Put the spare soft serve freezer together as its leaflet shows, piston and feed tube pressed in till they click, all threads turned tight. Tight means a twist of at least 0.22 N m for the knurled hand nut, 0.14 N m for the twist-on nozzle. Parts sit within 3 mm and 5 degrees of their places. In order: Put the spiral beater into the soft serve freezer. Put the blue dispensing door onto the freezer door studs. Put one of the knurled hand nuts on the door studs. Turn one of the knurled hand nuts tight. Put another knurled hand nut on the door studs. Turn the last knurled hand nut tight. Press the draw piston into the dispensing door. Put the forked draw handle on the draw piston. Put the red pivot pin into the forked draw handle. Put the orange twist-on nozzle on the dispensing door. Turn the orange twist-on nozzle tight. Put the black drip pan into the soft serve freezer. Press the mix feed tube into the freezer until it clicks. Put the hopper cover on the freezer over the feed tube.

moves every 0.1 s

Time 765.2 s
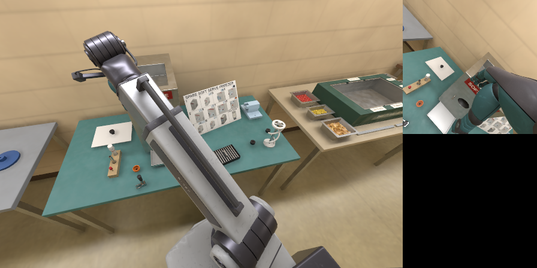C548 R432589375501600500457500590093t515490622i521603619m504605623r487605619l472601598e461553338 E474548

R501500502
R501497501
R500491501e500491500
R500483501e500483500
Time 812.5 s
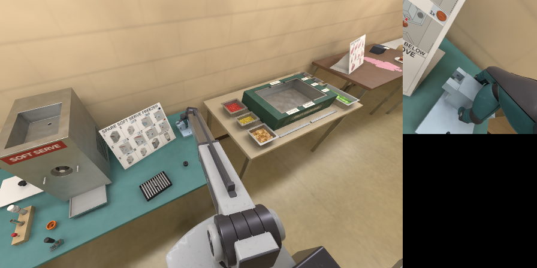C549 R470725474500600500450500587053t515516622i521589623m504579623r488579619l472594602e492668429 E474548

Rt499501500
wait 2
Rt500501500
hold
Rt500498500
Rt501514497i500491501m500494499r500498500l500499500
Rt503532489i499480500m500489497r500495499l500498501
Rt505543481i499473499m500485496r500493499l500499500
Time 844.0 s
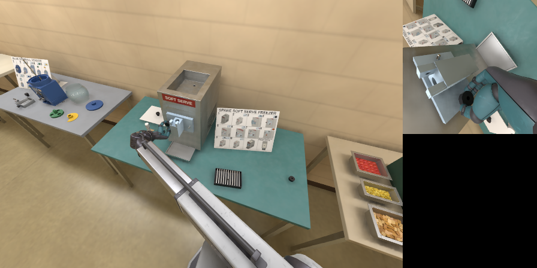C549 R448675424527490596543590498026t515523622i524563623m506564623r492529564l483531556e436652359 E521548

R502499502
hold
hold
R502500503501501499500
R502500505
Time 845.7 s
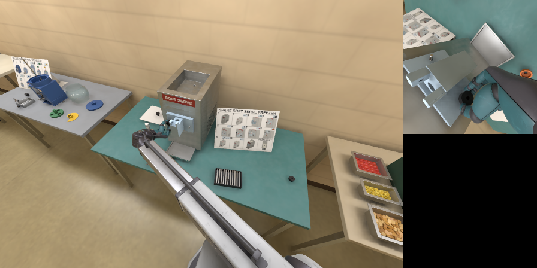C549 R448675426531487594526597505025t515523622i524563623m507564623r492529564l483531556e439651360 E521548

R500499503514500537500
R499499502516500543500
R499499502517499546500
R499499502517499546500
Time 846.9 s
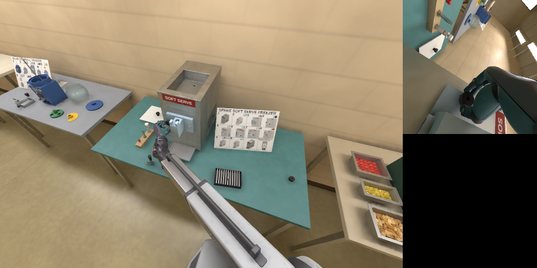C549 R447674426548502588413490548025t514522622i524562623m505563623r492529564l483531556e462666350 E521548

R504499501518500546500
R505500501517500545500t504524492i499492498m500488495
R505500501514500538500
R504501502511500528500
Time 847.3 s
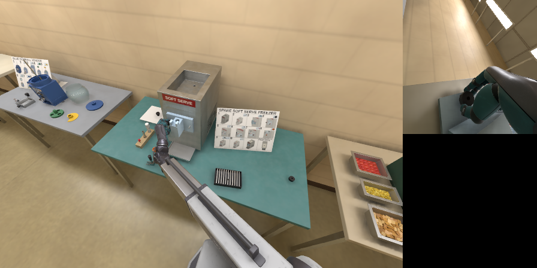C549 R447674426543510590439430537025t514523622i524562623m506564623r492529564l483531556e459677352 E521548

R503502502507501517500
hold
hold
R502502502500500503500t504520494m500488495r500500499
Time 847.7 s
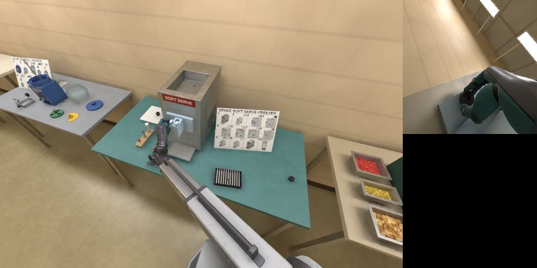C549 R448673426541511591455416530025t514523622i525562623m506564623r492529564l483531556e457680353 E521548

Rt502509498i499496499m500494498
R502502502497501496500t500499500i500501500m499500500r499500500
R501502502493502487500m500501500r499500500
R499502501487503476500r500500499
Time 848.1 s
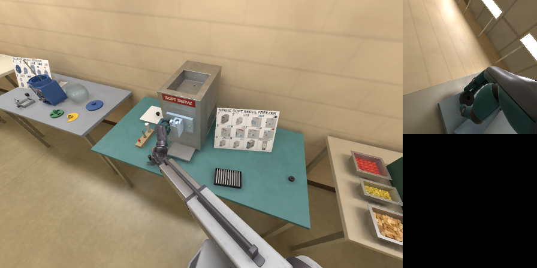C549 R447674427543511590450420534028t514522622i525564623m505566623r492529564l483531556e457678353 E521548

R498501500483503466500t500499500i500501500m501500500r500500499
R497500499481504459500t500498500i500502500m500501500
R498501499481504456500t500495500i500506500m500506500r500500502l500500502
R498502499482503455500t500494500i499510500m500510499r500499505l500499505
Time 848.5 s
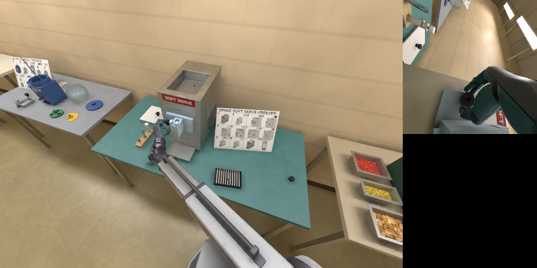C549 R446674426554506584421469553034t514519622i525567623m506569624r492529565l482531557e457668350 E521548

R499502499482503454500t500496500m500507499r500501509l500501507
R501502499483502454500t501500500i499504499l500501510
R502502499483501454500t501503500m500499500r500501505
R503502500483500454500t500504500m500499500r499502504l500501505
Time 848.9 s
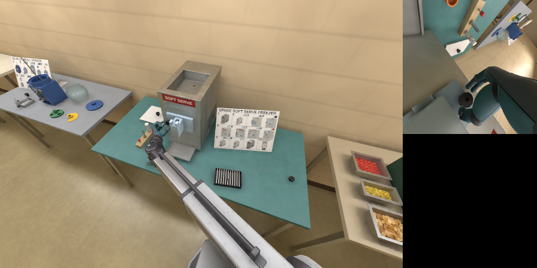C549 R446675425556489582425537555043t515517622i524574623m506575623r492530574l482531567e454660350 E521548

R503502500482500454500t500504500r499501503
R504502500481499454500l500501502
R505500501480499454500l500501502
R505499501479499455500
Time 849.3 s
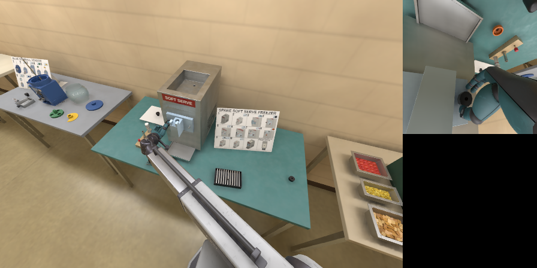C549 R447675425543478588468587537040t515520622i523574623m506575623r491531578l482532569e447654353 E521548

R505499501478499456500r500501500
R505498502479500458500
R505497502481501462500
R504498502485502470500
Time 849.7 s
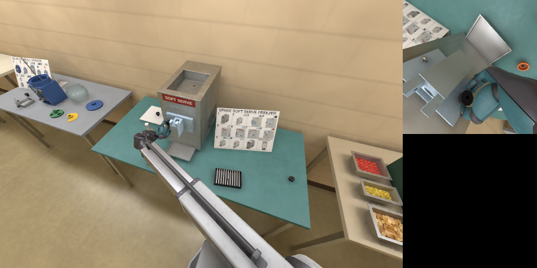C549 R448675426530484594526596508039t515520622i523574623m506575623r491532578l482533570e439652359 E521548

R503498502490502479500
R503498502495501489500
R502499501
hold
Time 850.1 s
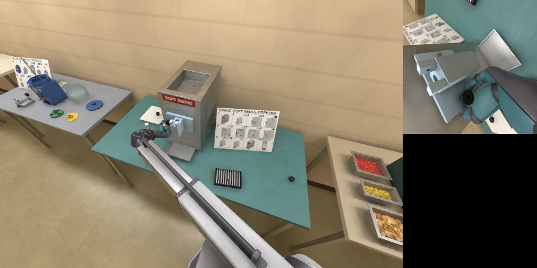C548 R456675426529488595544590498039t515520622i523574623m506575623r491532578l482533570e443652361 E521548

hold
R501500500501501502500t500503500i500498500m500497500
R501500500501501504500t500505500i500494500m500496500
R501500500502500504500i500491500m500496500
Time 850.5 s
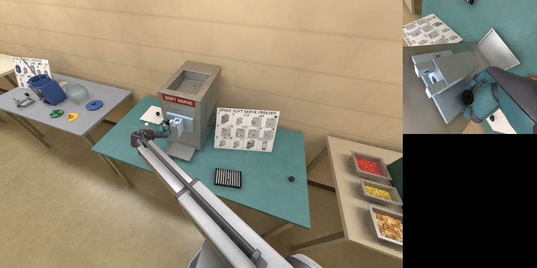C548 R456675425530487595541591499033t515523622i523570623m506571623r491532578l482533570e443652361 E521548

R502499500502500505500t500504500i500496500m500496500
R501500500502500507500t500499500i500496500m500496500
R501500501503500510500i500501500m500496500
R501500501507500518500t501505499i500498500m500499500
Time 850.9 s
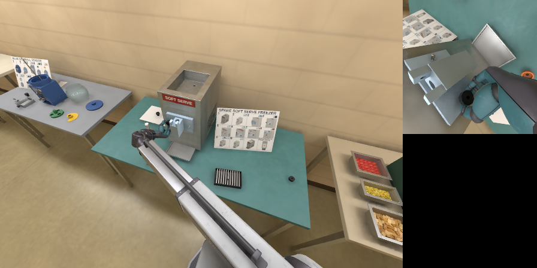C548 R456675425531487594533595502030t514522622i524567623m506567623r491532578l482533570e444651360 E521548

R500500500510500528500t502513497i499495499m500497499r500499497l501499498
R499500500513499537500t503520494i499492498m500494497r500499496l502499496
R499500500515499543500t503520494i499492498r500499496
R499501500517500546500t504520494i499491498m500494498r500499496l502500496
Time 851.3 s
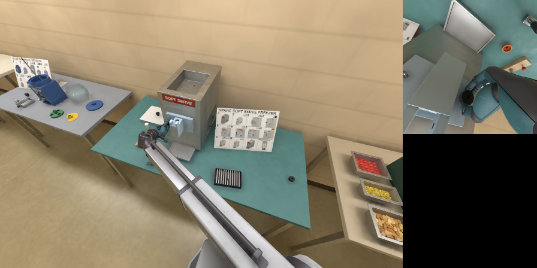C549 R448675426539487591476594524026t513525622i524566623m506565621r491531575l483531566e446649357 E521548

R499501500517500546500r500499496l501499496
R498501500517499546500r500499496l501499496
R498501500516499546500m500495498r500499496l501499496
R498500500516499544500r500499496l501500496
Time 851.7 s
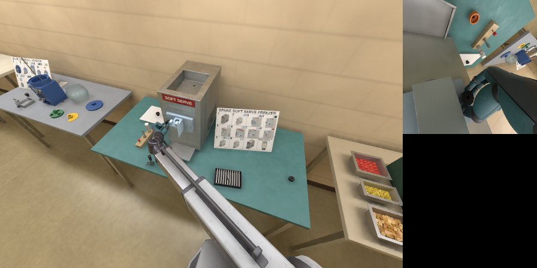C549 R447675427546493588426552543026t513524622i524565623m506564622r491529570l483530560e457653352 E521548

R498500500516499543500m500496499r500499496
R498499500516499543500r500499496l500500498
R499499500516499543500t506521494r500500496l500500498
R500499500517499544500
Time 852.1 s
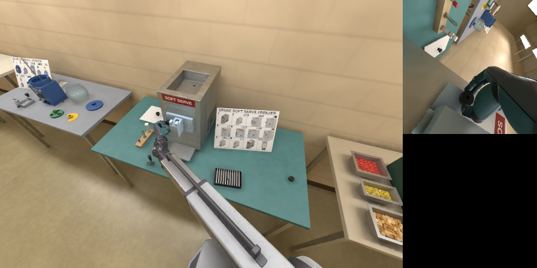C549 R447674426548502588413489548026t512524622i524565623m506565622r492529566l483530557e462663350 E521548

R501499500517499545500r500500496
R501500500517499545500
R501500500517500544500
R501500500515500537500
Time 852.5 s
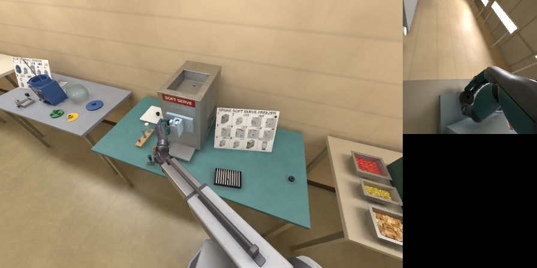C549 R448674426543510590439430537025t512525622i524566623m506565622r492528565l483531556e460675351 E521548

R501501501511500528500t506518495i499492498
R500501501507500518500t503508498i499496499m500497499r500500499
R500501501504501510500t500499500i500499500m500500499r500500501l500500501
R499501501499501500500i500501500m500501500r499500500l500500501
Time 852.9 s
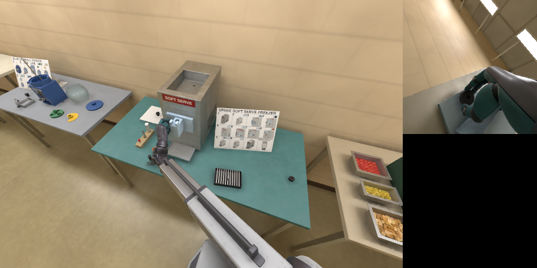C549 R448674426541512591457415530028t511524622i524567623m506567622r492528565l483531556e457680353 E521548

R499500500495501490500t501499500r500500499l501500500
R498500500490502478500t501499500i500501500m500501500r500500499l500500499
R497500499485503468500t501498500i500502500m500501500
R497500499482504461500t501495500i500506500m500506500r500500502l500500502
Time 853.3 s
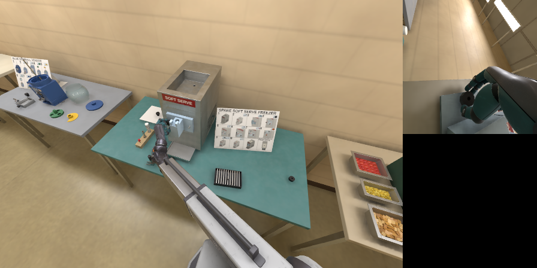C549 R447674426548511587432442545032t512521622i524569623m506569622r492528565l483531555e458674351 E521548

R497500499481504457500t502496500i500506500m500507500r500501506l500500509
R498502499481504455500t502498500m500505500l500500507
R499502499482503454500t502501500l499501510
R501502500483502454500r500501503
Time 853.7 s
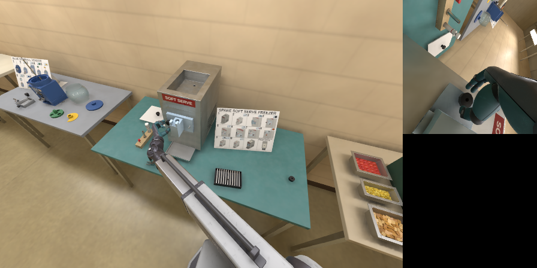C549 R446675425557498582418507557040t514519622i524574623m506575622r492529572l482531565e456664349 E521548

R502502500483501454500r500501503
R502503500483501454500r500501503
R503502500482500454500r499501503l501501502
R504502500481499454500r499501503l501501502
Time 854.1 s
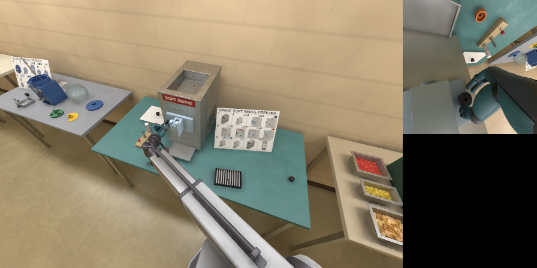C549 R447676425550482585445569547040t515520622i524574623m506575622r491531576l482531569e451657351 E521548

R505500500481498454500l501501502
R505499501480499455500
R506499501479499455500
R505498502479500457500
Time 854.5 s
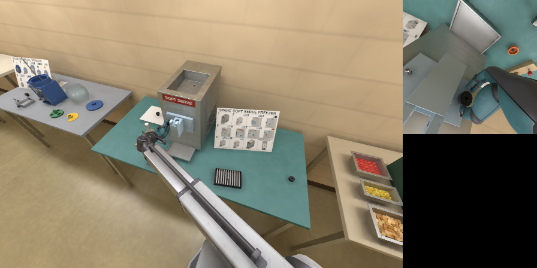C549 R447675425536479591494597525040t515520622i524574623m506575622r491531578l482532570e444653355 E521548

R505497502480501460500
R504498502483502467500
R503498502488502477500
R503499502493501487500
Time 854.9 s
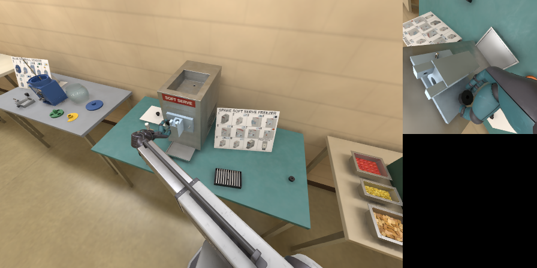C548 R456675425529487595542591499040t515520622i524574623m506575622r491531578l482532570e443652360 E521548

R502499501
R502499501500501499500
hold
Rt500501500
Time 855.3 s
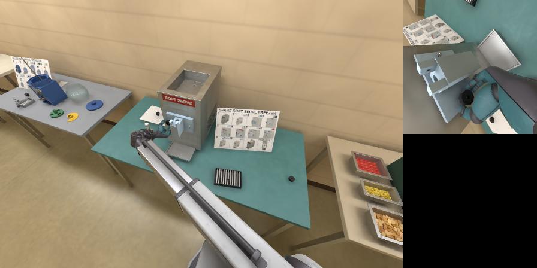C549 R448675426529488595544590498040t515520622i524574623m506575622r491531578l482532570e435652361 E521548

R502500500501500501500t500505500i500496500m500497500
R502500501502500503500t500505500m500493500
R501500501502500504500t500505500i500495500
R501500501501500505500t500499500i500495500
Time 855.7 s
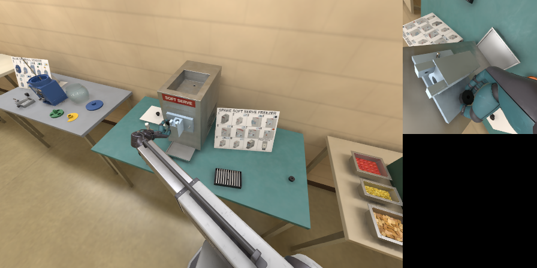C549 R448675426529487595541591500031t515523622i524569623m506568622r491531578l482532570e436652361 E521548

R501500501502500506500i500495500m500496500
R502500501503500508500t500504499i500499500m500499500
R501500501506500516500t501511497i499498499m500498499r500499497l501500498
R500500500509500525500t501514497i499497499m500497499r500499496l502499496
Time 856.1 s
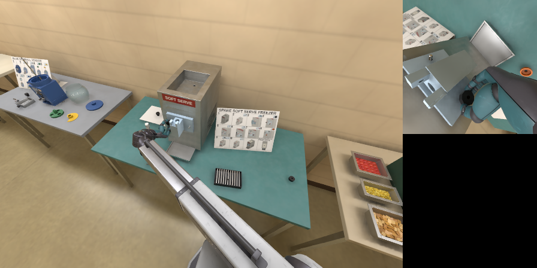C548 R456675425532486594528596505029t514524622i524567623m506567622r491531577l482532569e445651359 E521548

R499500500512500534500t502514497i499495499m500495498r500499496
R499501500515500541500t502515496i499494499m500494498r500499496l502499496
R499501500516499545500t503517495i499493498m500493497r500499496l501499496
R498501500517499546500t503518494r500499496l501499496
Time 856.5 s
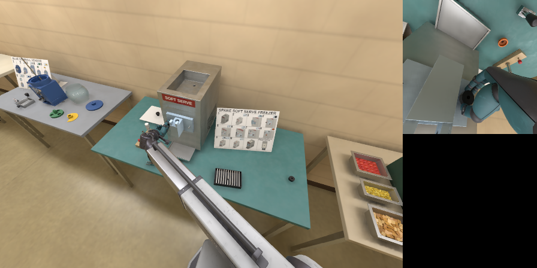C549 R448675426541487590466590528027t514525622i523566622m506566622r491530572l483530563e448650356 E521548

R498501500517499546500r500499496l501500496
R497501500517499546500i499494499r500499496
R497500500517499546500r500499496l501500498
R498499500516498545500r500499496l500500498
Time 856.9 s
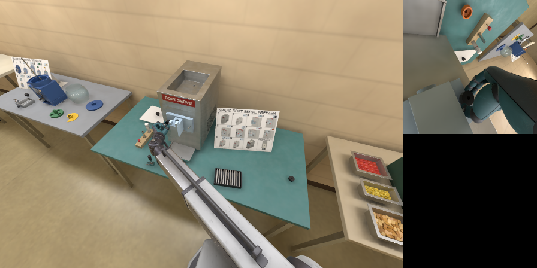C549 R447675427548494588421541546027t514524622i523565622m506566622r492529568l484530559e458655351 E521548

R498498500516498543500
R499498499516499543500r500500496l500501499
R499498499517500544500
R500498500518500545500
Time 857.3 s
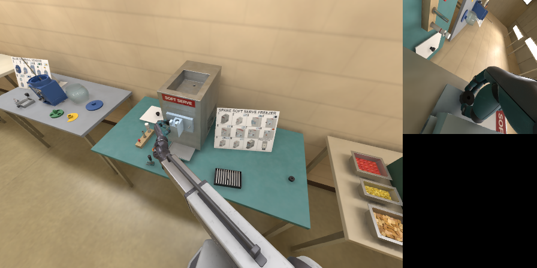C549 R447674426548504588415476547027t513524622i523566622m506566622r492528565l483531557e462665350 E521548

R501498500518499545500
R502499499518499545500t505518495m499493498r500501497l501500500
R502500500516500539500
R501500500512500530500
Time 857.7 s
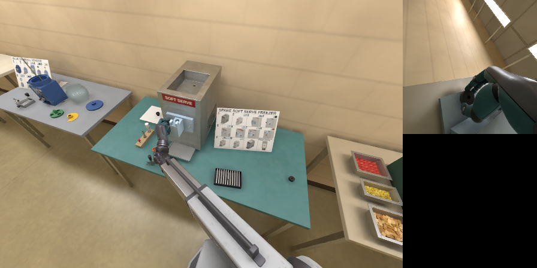C549 R448674426542511590446423535026t514526621i523567623m506567622r492529564l483531556e459677352 E521548

R501500500508501520500t502508498i500496499m500496499r500500499l500500501
R500500500504501511500t499500500i500499500m501500500r500500501
R500500500500501501500t499499500i500501500m501500500
R499500500496501492500t500499500m500501500
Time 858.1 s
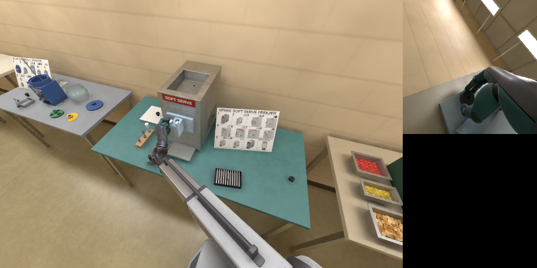C549 R448674426542512590455417532030t513524622i524568623m506568622r492529565l483531557e457680353 E521548

R499500500491502481500t501499500i500501500
R498499499486503470500i500501500m500501500
R498499499483504462500t500496499i500504500m500503499
R497500499481504458500
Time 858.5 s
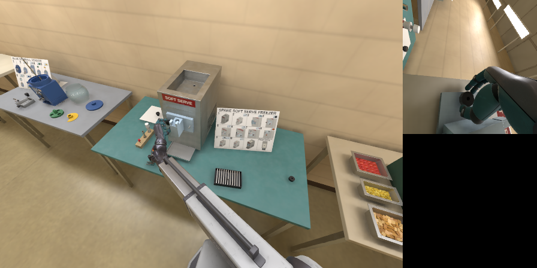C549 R447674426551509585427453549035t514520622i524571623m506571622r492529565l483531557e458672350 E521548

R498502499481504455500t499498499i500502500m500502500
R499502500482503454500t500500501i500502500m500502500r500500503l500500502
R500503500482502454500t501501501m500502501r500499506l500501509
R501502500483502454500i500502500m500502501r499502509l500500506
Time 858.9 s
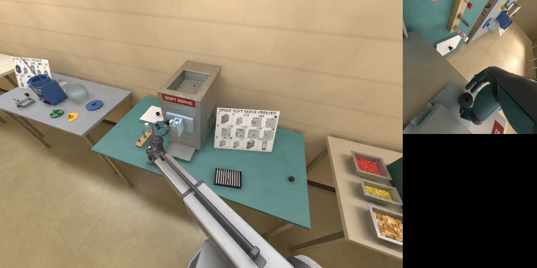C549 R446675425557494582420521557038t514520622i524573623m506573622r492528570l483531562e455662350 E521548

R502502499483501454500r499502507l500500506
R503502499483500454500m500501500r499502505l500501506
R504502500481499454500r500501503l500502506
R505501501480499454500r500501502
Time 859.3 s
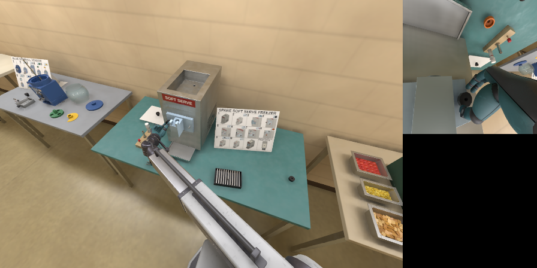C549 R447676425549480585449572546039t515520622i524574623m506574623r491531577l482532568e450656352 E521548

R505499501480499455500
R506499501479499455500l500500502
R505498501479500457500
R505497502479501459500
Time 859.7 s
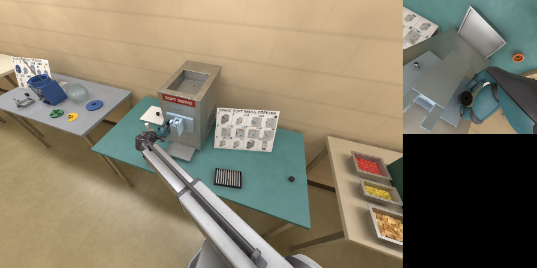C549 R448675425532481593513598515039t515520622i524574623m506574623r491532578l482532570e442652356 E521548

R504498502482501466500
R504498502487502475500
R503498502493502484500
hold
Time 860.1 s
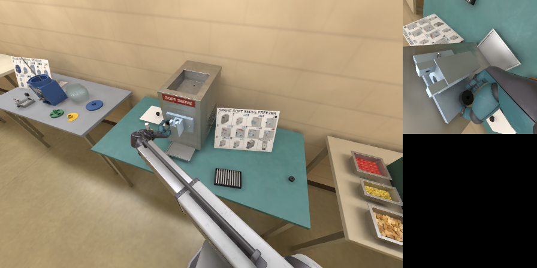C548 R456675425529487595543590499039t515520622i524574623m506574623r491532578l482532570e443652360 E521548

hold
R502500501500500500500
hold
hold
R501499501501500502500t500504500i500498500m500497500
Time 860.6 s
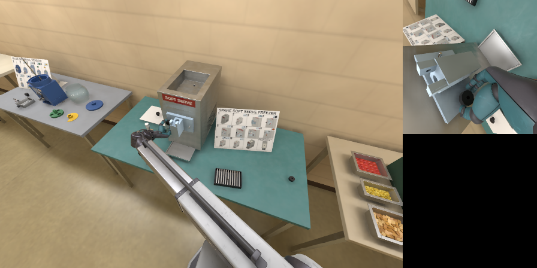C549 R449675426529487595544590499039t515520622i524574623m506574623r491532578l482532570e435653361 E521548

R501499501501500504500t500505500i500494500m500494500
R501500501501500505500t500505500i500496500m500496500
R501500501502500505500t500505500i500496500m500496500
R501500500503500507500t500499500i500497500m500496500
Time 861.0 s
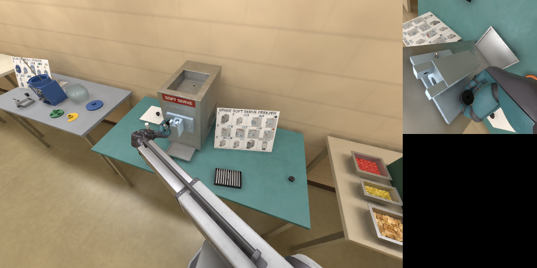C549 R448675426530486595538593501030t515524622i524569623m506569623r491532578l482532570e436652361 E521548

R501500500503500510500i500497500m500496500
R501500500506500518500t501504499i500501500m501500500
R500500501510500528500t502512497i499498499m500498499r500499497l500500498
R500500501513500537500t502517496i499495499m500495498r500499496l501499496
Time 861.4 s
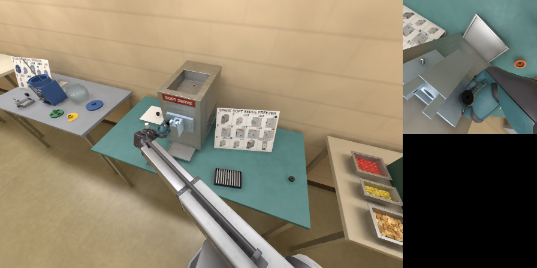C548 R456675426535486593508599512027t513524622i523567622m506566622r491531577l482532569e448650358 E521548

R500500500515500543500t503518495i499494499r500499496l502499496
R499501500517500546500t504519494i500494499m500495498r500499496l502500496
R499501500517499546500t504519494m499494498r500499496l502500496
R499501500517499546500i499494499r500499496l501499496
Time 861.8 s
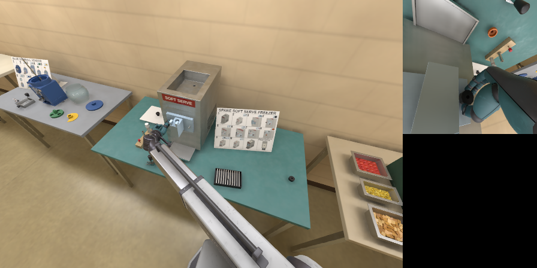C549 R448675427542488590455583533025t512525622i524566622m506565622r491530573l484531564e452650354 E521548

R498501500517499546500t505519494r500499496l500499496
R498500500516499545500m500495498r500499496l500499496
R498500500516499544500r500499496
R498499500517499544500r500499496l500501498
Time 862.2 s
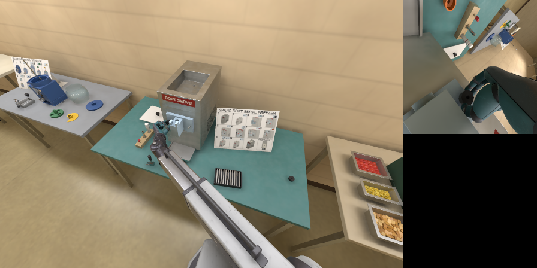C549 R447674427548497588415521548025t512525622i523566623m506565622r492529568l483530559e460658351 E521548

R499499500517499544500r500500496
R500499500517499545500r500500496l500501499
R501499500517499545500r500500496
R501500500517500544500
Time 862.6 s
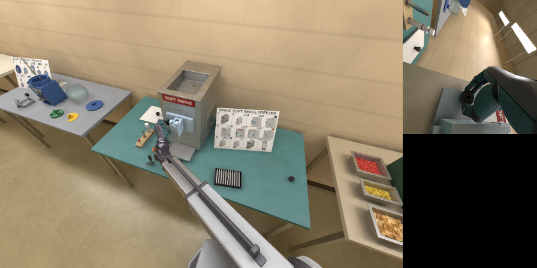C549 R448674426546507588423455544025t512526622i523566623m506565622r492529565l483531557e462669350 E521548

R501500501517500544500
R501500501515500536500
R501500501511500527500t506516496m500495499
R500501501507500517500t502507498i500498499m500498499r500500499
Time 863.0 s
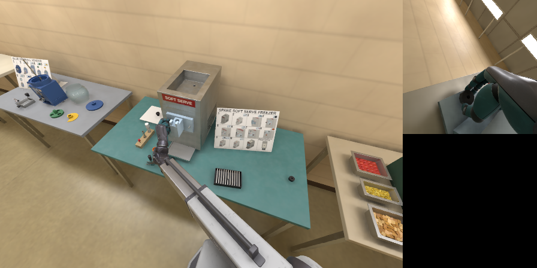C549 R448674426541512590453417532026t512526622i523567623m506566622r492528565l483531556e458679353 E521548

R500501501503501509500t500499500i500501500m500501500r500500501
R499500501499501499500r499500500
R498500500495501489500t501499500r500500499
R498500500489502477500t501499500i500501500m500501500r500500499
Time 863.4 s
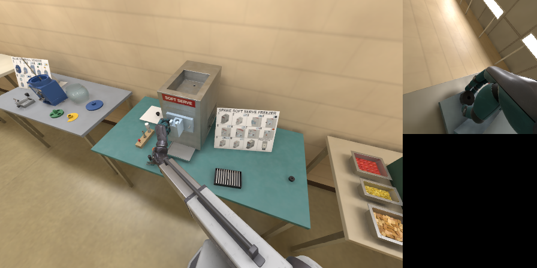C549 R447674426543512589448422535029t511523622i523568623m506567622r492528565l483531557e457679352 E521548

R497500499484503467500t501498500i500503500m500502500
R497500499482504460500t502496500i500505500m500506500r500500502l500500502
R497500499482504457500t503496500i500505500m500506500r500501505l500500505
R499501499482504455500t503498500r500501505l500500510
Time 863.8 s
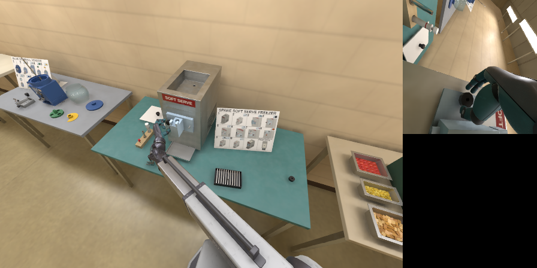C549 R446674426554505584420474554039t514519622i523573623m506574622r492529569l483531560e457668350 E521548

R500502499482503454500t502500500l500500505
R501503500482502454500t501501500r500501503l500500506
R501503500483502454500i501501500r499501503l500500505
R502502500483501454500t500501500
